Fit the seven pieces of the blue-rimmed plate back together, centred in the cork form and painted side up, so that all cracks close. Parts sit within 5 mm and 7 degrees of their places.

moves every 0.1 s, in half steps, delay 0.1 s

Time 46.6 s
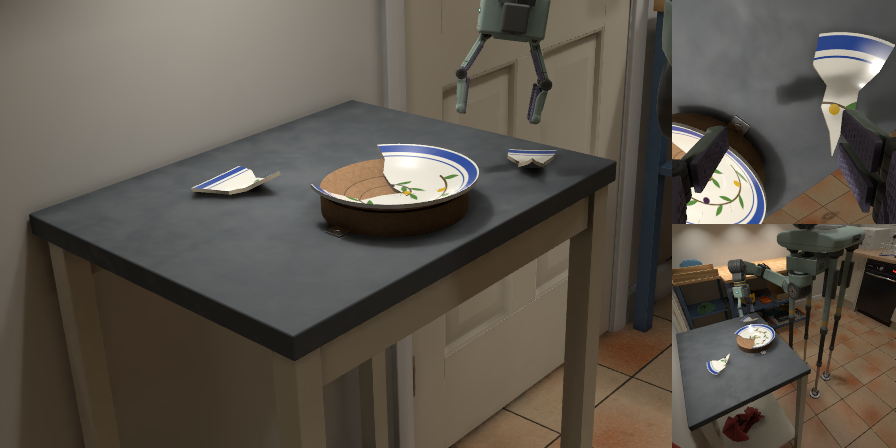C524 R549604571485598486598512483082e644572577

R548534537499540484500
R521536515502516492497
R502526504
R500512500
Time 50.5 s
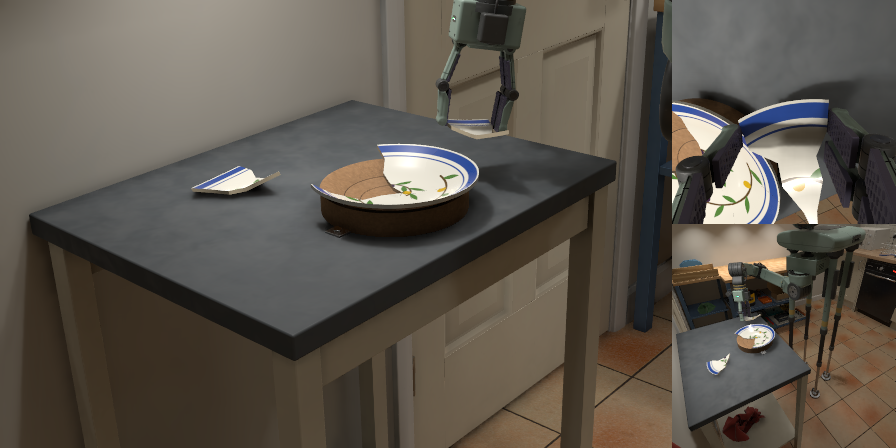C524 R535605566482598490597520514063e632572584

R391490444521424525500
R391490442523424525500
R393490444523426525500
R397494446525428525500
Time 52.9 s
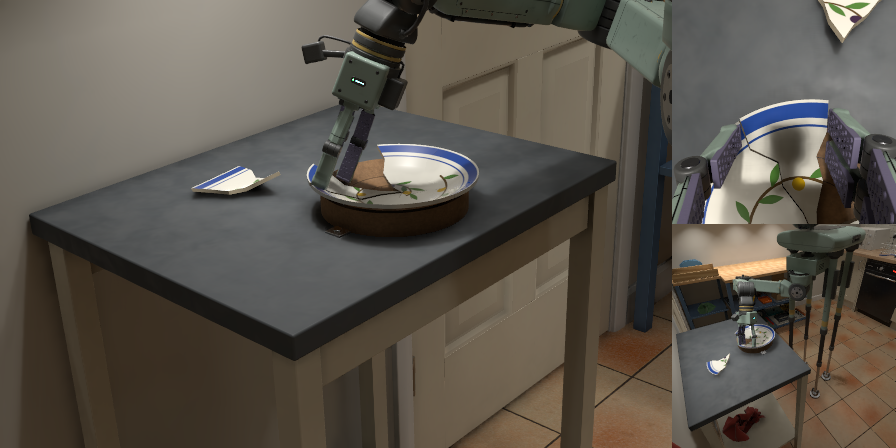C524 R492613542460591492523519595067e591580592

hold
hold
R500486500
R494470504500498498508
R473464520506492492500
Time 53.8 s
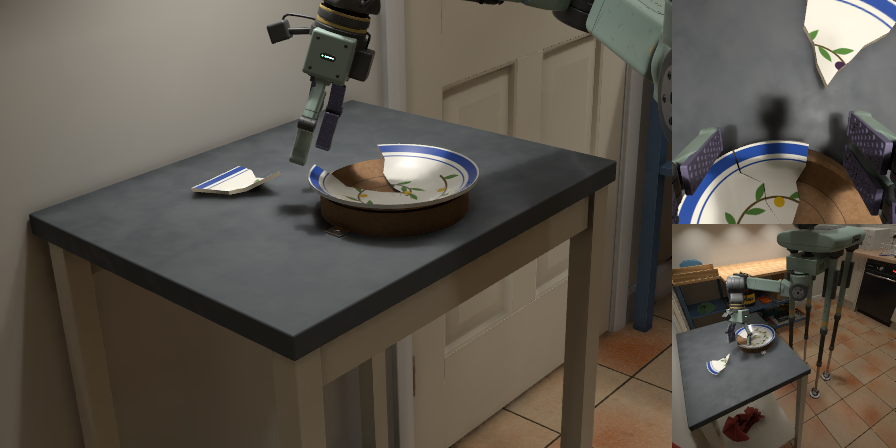C524 R483607549471595493514511598093e579572590

R403516564516466471516
R411514559514468473500
R425514552511472477505
R452520535507482486500
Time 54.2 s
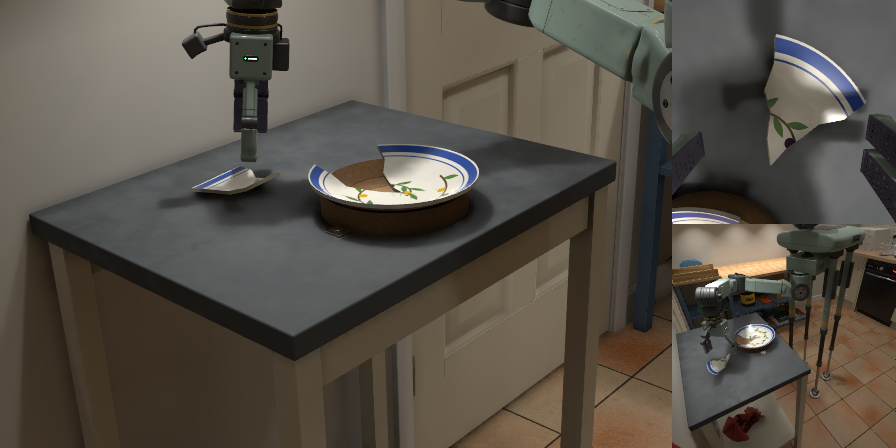C524 R463610561492600498491501600112e555567581

R475524517506492494500
R492518506
R498508502502498500500
R500502502
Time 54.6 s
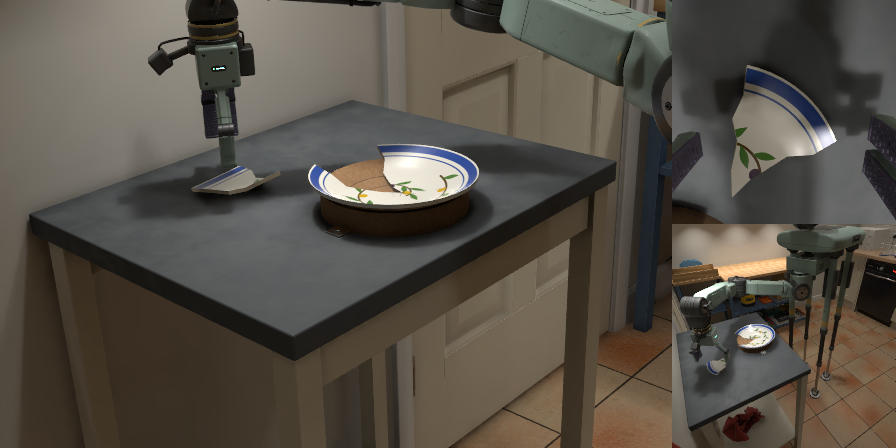C524 R457613566500600501483499598114e545567575

hold
R500502500
R500514500
R500528500500500502493
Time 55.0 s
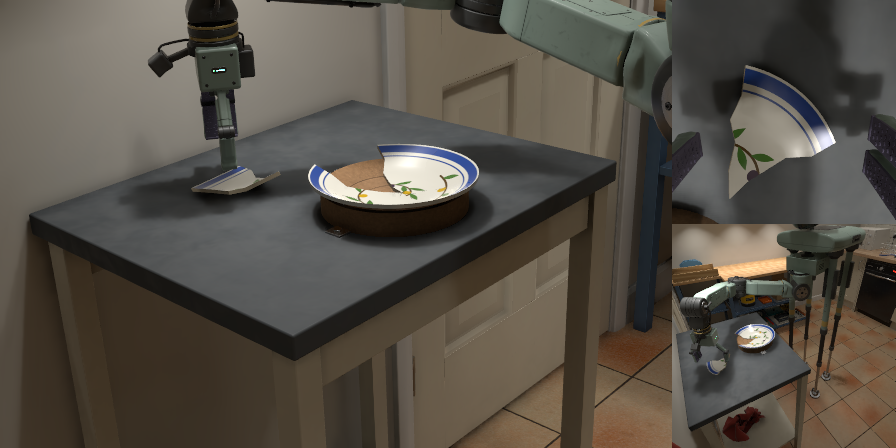C524 R457614566500600501482499598114e545567575

R500536500
R500534502
R500528500
R500520500502500500500
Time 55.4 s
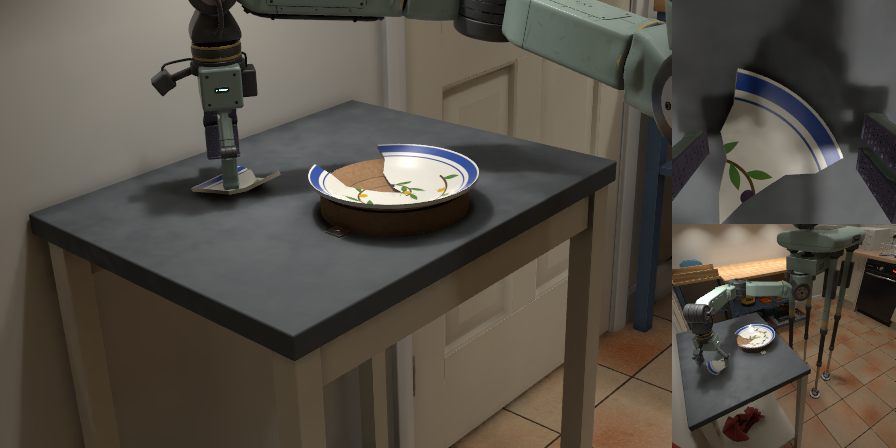C524 R457621566499600501482499598107e546570576

R500512500
R498506500
hold
hold
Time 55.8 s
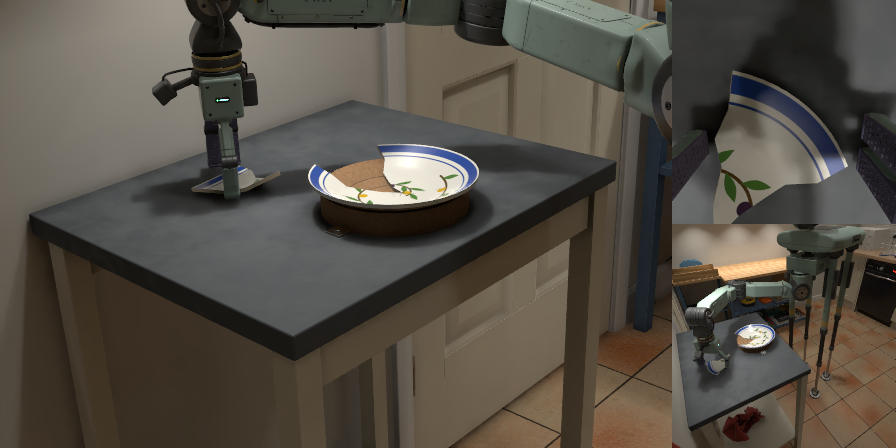C524 R456623566499600502482498598107e546572577

R500500500500500500484
hold
hold
hold
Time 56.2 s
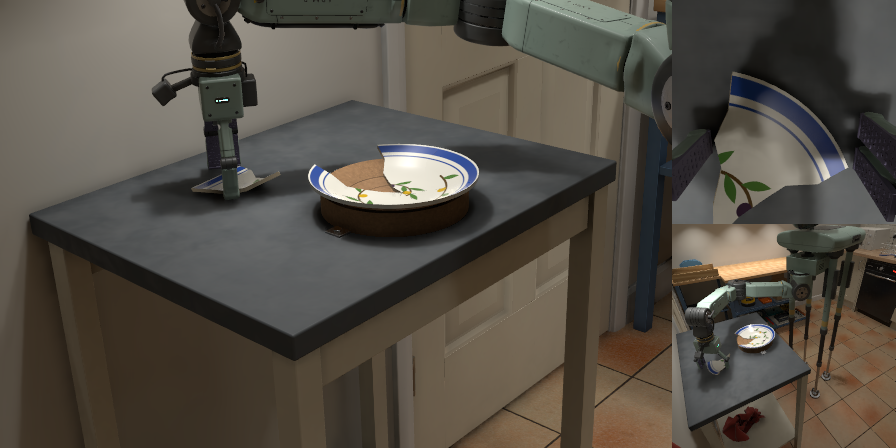C524 R456623566499600502482498598099e546572577

hold
hold
R500500500500500500494
hold
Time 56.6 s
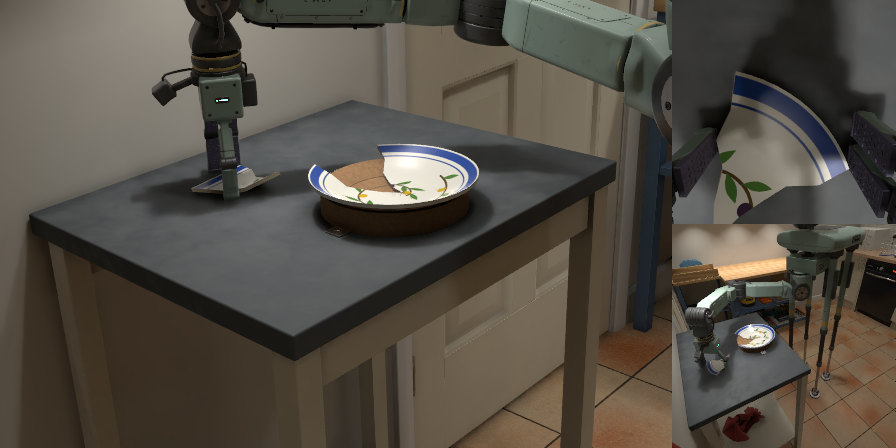C524 R456623566499600502482498598095e546572577

hold
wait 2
R502482500
R506460500500502502500
R524436497506506508500
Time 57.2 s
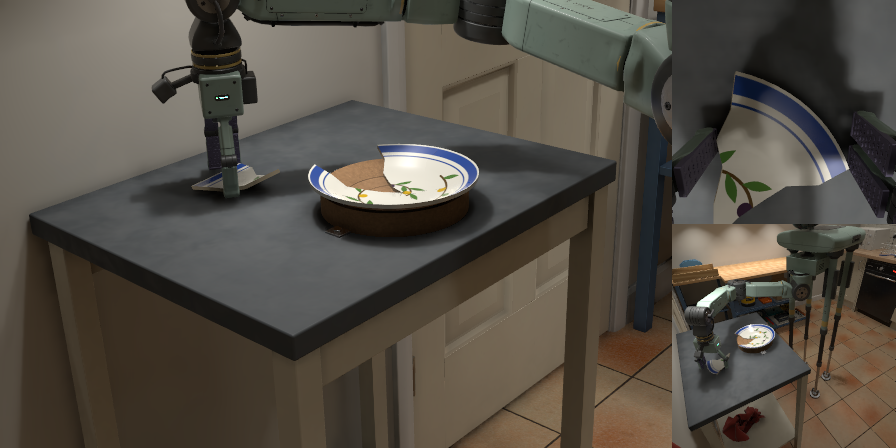C524 R457621566499600502482498598095e546571577

R546428491513512515500e560466529
R575442488517518525500
R595466485522522531500
R611480482524526539500
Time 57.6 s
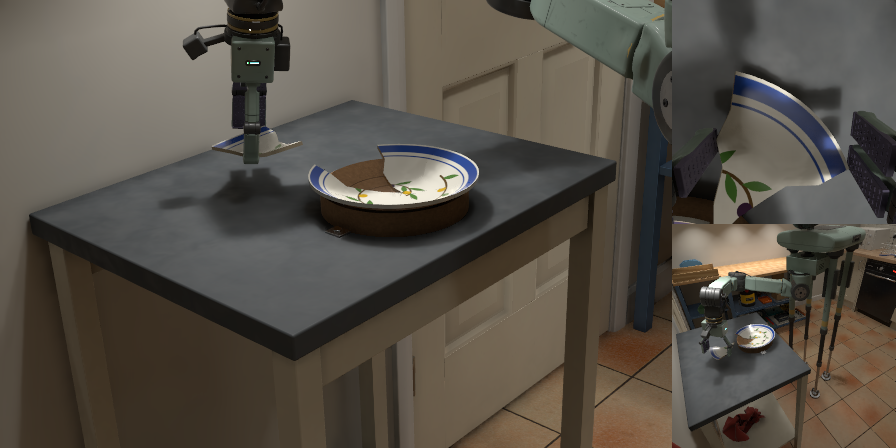C524 R468609564486598513493485599095e558565582

R617480477522526543500e640490534
R617484477520526543500
R611492480518524541500
R579508485514516529500
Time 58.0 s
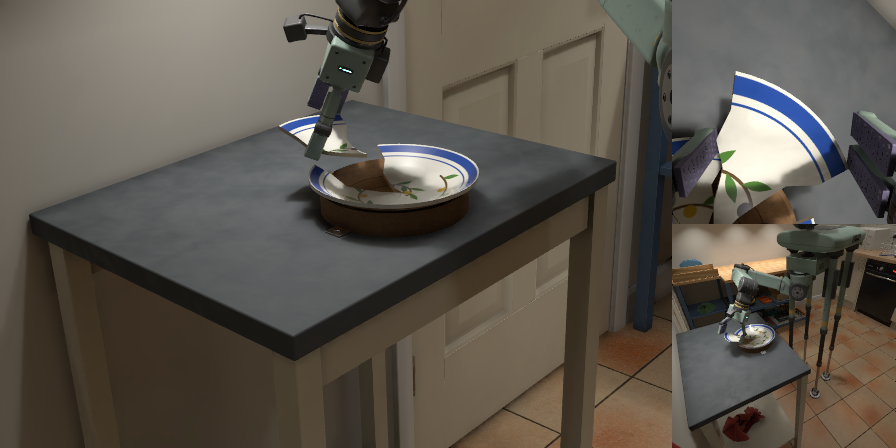C524 R491605560462586534517471594095e586562589

R542526492507508516500
R510528497500504504500
R500516500
hold
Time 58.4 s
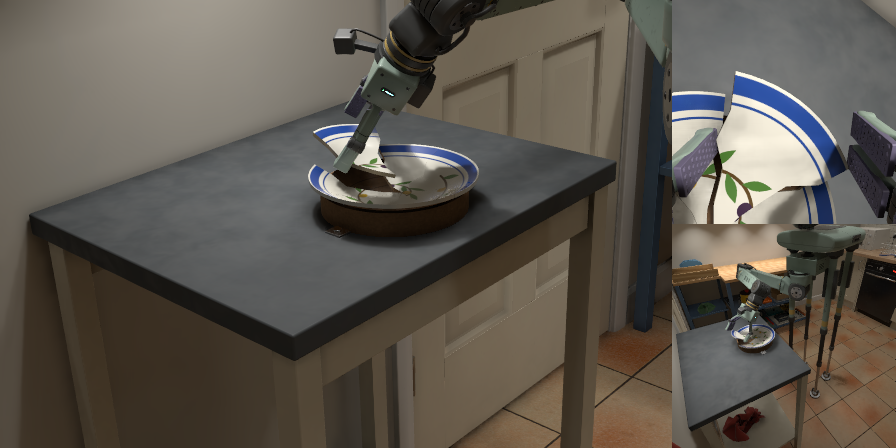C524 R499609558455580540526469591095e597564590

hold
R500508500500498502500
R500516498502496502500
R500518498
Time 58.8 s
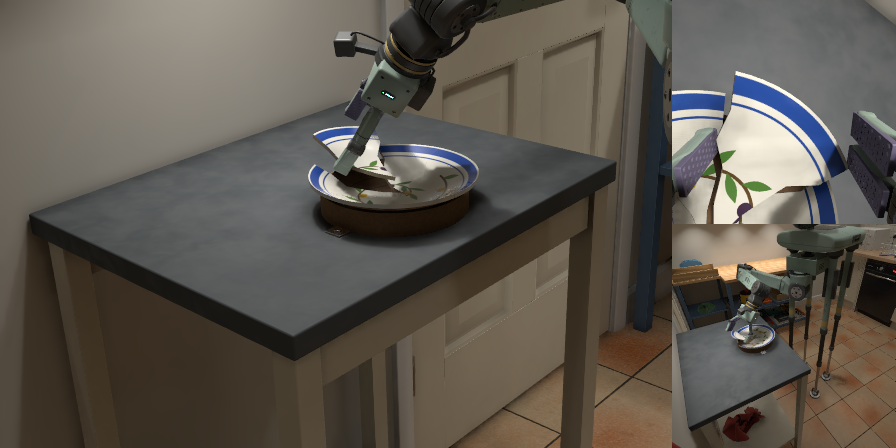C524 R499610558454580540526469592095e598564590

R500512500
R500508500
R500506502
R500504500
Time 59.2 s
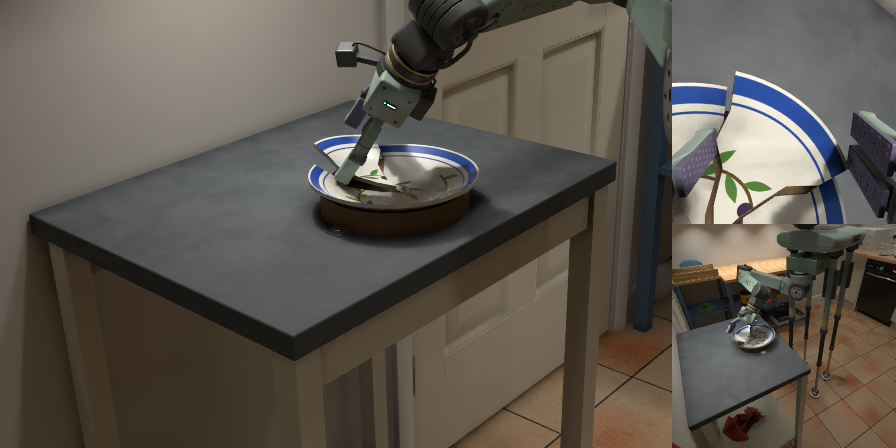C524 R499612558454579540525468592095e598566590

R500504500500500500510
hold
hold
hold
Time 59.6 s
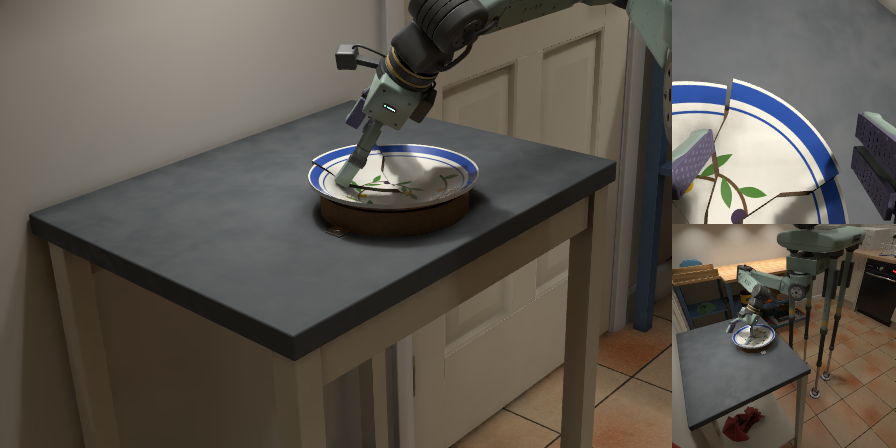C524 R499613558454579540525468592104e598566591

hold
hold
R500484500
R500466502498500498504
R495448510489500489500
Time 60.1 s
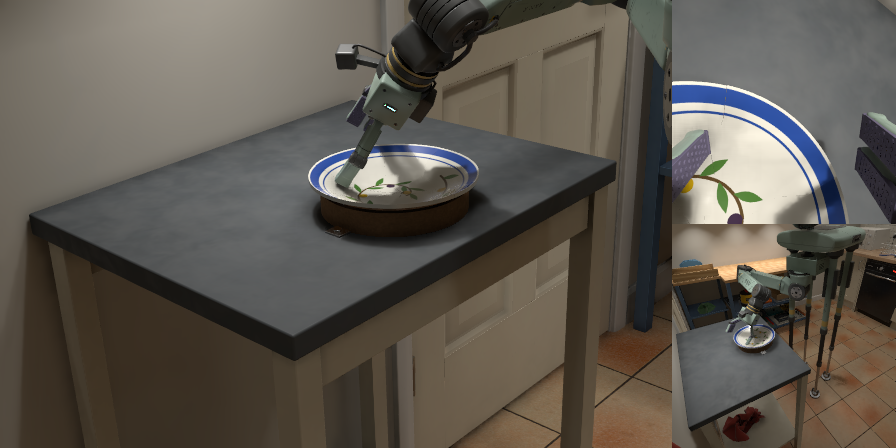C524 R499612558454579540525469592105e598566590

R489444519479500475509
R483448525468500462500
R480458527461500454505
R480466529461500454500
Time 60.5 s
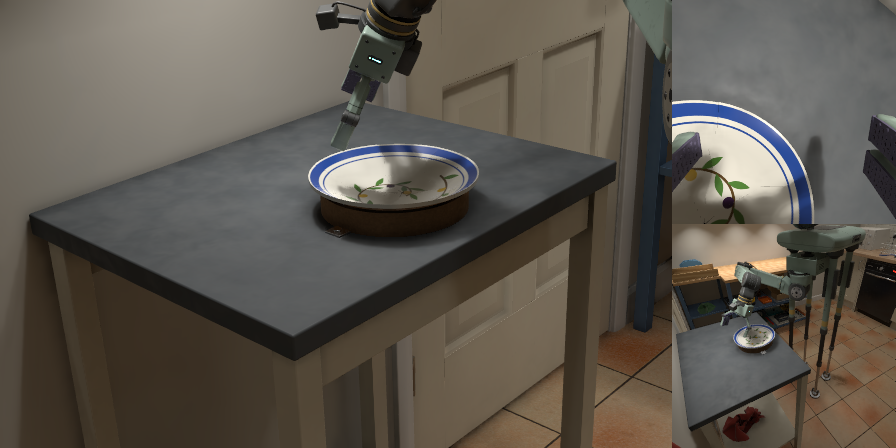C524 R497602562467590528521478595114e595561589

R482472527464500458503
R487480519474500467500e445482487
R491486513483500479500e465470486
R496492506491500490500e485478491
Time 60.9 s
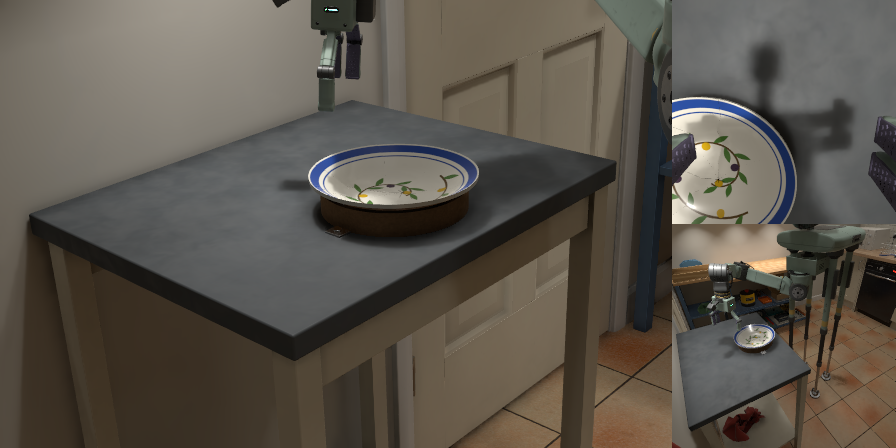C524 R494596567495600503516497599120e581557587

Re496490496
hold
R500500502502500500500
hold
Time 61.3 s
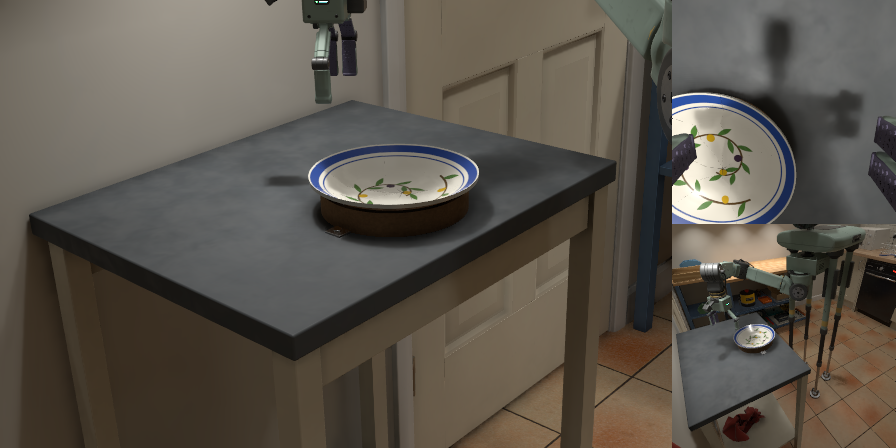C524 R493595567500600499516501599120e579554586

hold
hold
hold
hold
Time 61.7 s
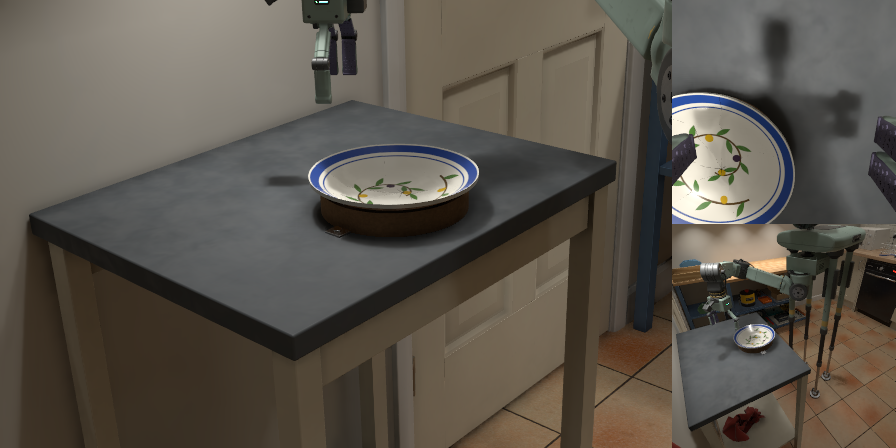C524 R493595568500600500516500599120e579554586

hold
hold
hold
hold
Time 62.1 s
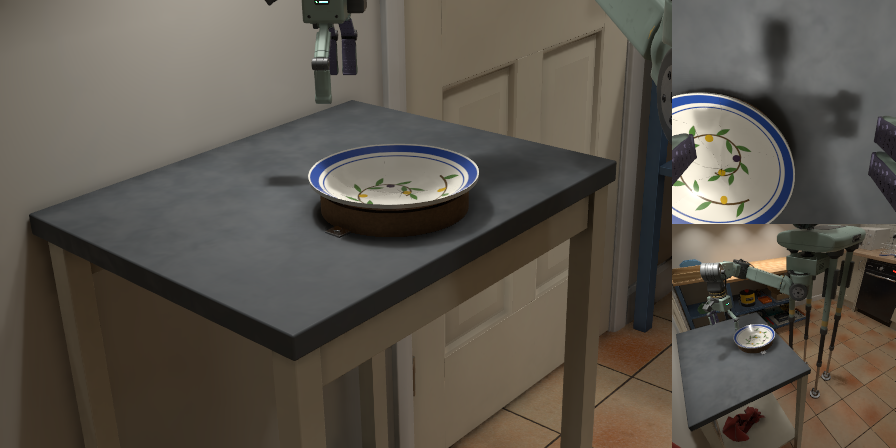C524 R493595568500600500516500599120e579554586

done
